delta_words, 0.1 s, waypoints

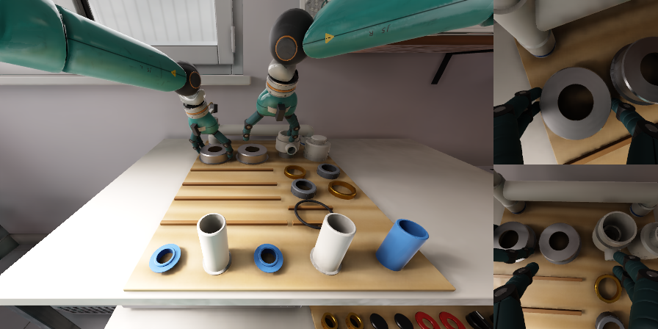R 63 161 443, -4 87 50, 100 -1 9, 112, tips 0 -65 146, 12 64 147, -12 64 147. L -108 235 502, 14 93 34, 91 1 -42, 99, tips 0 59 145, 12 -57 147, -12 -57 147. Base. Head 0 30. Camera 269, 0 50 87, 100 0 0

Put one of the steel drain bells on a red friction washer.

R right 0t500499500i500500500m500500500 L up 1 cw 1 close 19t500491501i500509501m500509501 B501500500 E499499
